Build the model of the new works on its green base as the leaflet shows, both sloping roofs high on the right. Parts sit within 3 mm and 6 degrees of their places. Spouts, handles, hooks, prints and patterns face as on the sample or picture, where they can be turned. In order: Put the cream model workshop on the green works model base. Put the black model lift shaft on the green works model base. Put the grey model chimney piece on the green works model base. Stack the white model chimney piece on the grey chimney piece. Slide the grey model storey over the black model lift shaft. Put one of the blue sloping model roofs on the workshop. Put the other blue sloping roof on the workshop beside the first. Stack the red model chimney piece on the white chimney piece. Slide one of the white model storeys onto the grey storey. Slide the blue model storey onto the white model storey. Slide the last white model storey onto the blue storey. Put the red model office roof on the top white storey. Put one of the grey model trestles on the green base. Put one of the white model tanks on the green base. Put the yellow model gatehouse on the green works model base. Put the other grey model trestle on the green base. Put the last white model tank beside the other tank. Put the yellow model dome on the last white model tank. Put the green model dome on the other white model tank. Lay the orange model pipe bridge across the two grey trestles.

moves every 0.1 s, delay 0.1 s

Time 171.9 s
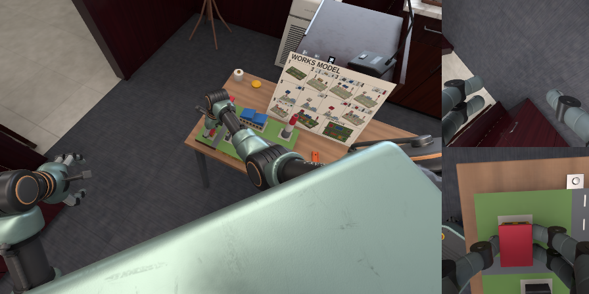C563 R489694368485599508546500589025t500479645i512522646m488521646e532617294 L404632293483589542518545413066t500542645i512459647m488459647e424627205

R501506499
R501506500
R501504500
hold
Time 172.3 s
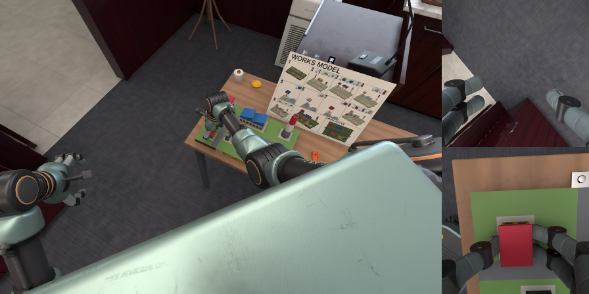C563 R490697368485599508546500589025t500479645i512522646m488521646e532617295 L404632293483589542518545413066t500542645i512459647m488459647e424627205

hold
R501499499t500506498i500495498m500495498
Rt500499500i500499500m500499500
Rt500498500i500501500m500501500
Rt500497500i500503500m500503500
Rt500497500i500504500m500504500
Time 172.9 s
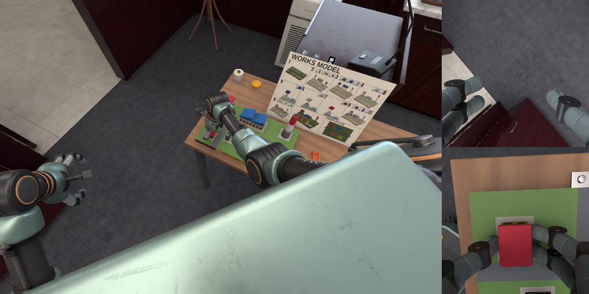C563 R490697368485599508546500589028t500477645i512522646m488522646e532617295 L404632293483589542518545413066t500542645i512459647m488459647e424627205

Rt500493500i500507500m500507500
Rt500493500m500506500
hold
R500497499
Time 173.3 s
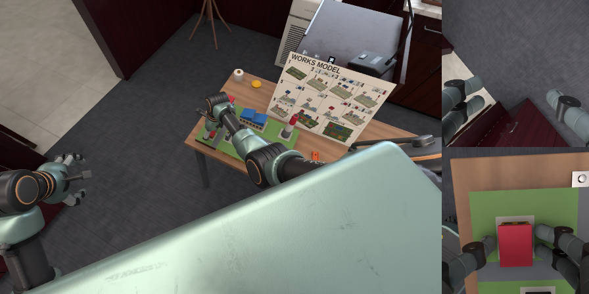C563 R490697368485599508546500589041t500470645i512529646m488529646e532617295 L404632293483589542518545413066t500542645i512459647m488459647e424626205

R500489499m500501500
R501481499
R504478498
R510479496499499499500
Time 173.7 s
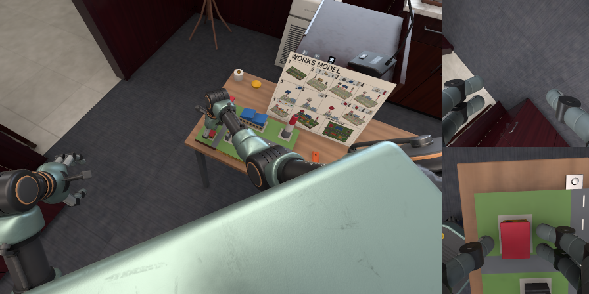C563 R490692368485599508546500589044t500469645i512530646m488530646e532618293 L404632293483589542518545413066t500542645i512459647m488459647e424627205

R522476492499499497500
R534474487499499497500 L501499499
R546477479498499497500
R554481473498500497500t500503500i500496500m500496500
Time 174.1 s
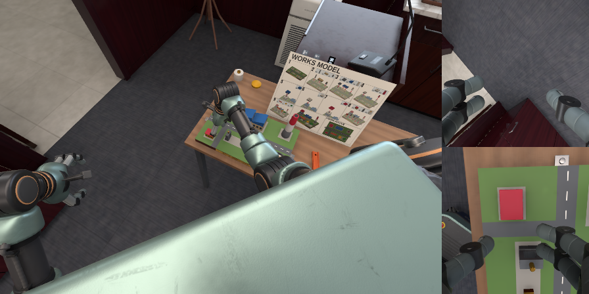C563 R501682364488599506545499590044t500469645i512530646m488530646e538622288 L404632293483589542518545413066t500542645i512459647m488459647e425626204

R555487470498500498500t500504500m500495500
R557492466498499498500i500496500
R555498465499499498500t500504500i500497500m500497500
R555501464499500497500t500504499i500497499m500497499
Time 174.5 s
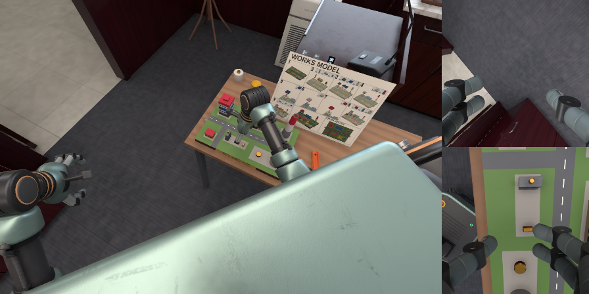C563 R525677350492600504544500590036t500472645i512526646m488525646e557627277 L404632293483589542518545413066t500542645i512459647m488459647e424626205

R553503465t500502500i500498500m500499500
R553505463498499498500t500504499i500497499m500496499
R552507463498499498500t500500501i500500501m500500501
R553509462499500498500t500503500i500498500m500498500
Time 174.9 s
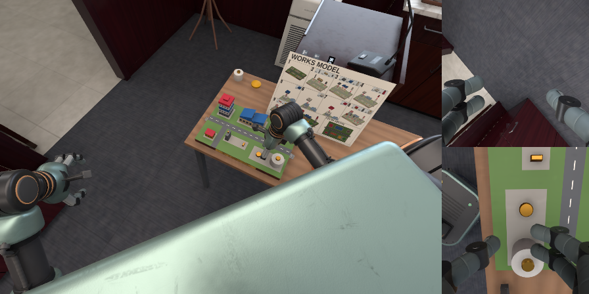C563 R549679334495600503543500590030t500476645i512523646m488523646e586623264 L404632293483589542518545413066t500542645i512459647m488459647e424626205

R551510462499499498500t500498501i500501501m500501501
R549510463499499498500m500501500
R546511466499499498500
R539511470499499498500t500499500
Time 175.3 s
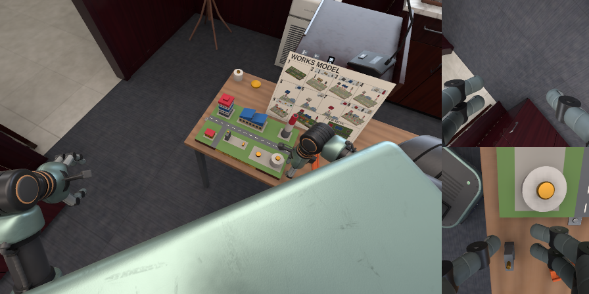C563 R571683318498600501542499591031t500475645i512524647m488523646e615602258 L404632293483589542518545413066t500542645i512459647m488459647e424627205

R527509479
R516507487499499499500
R507503494
R502500498500500499500
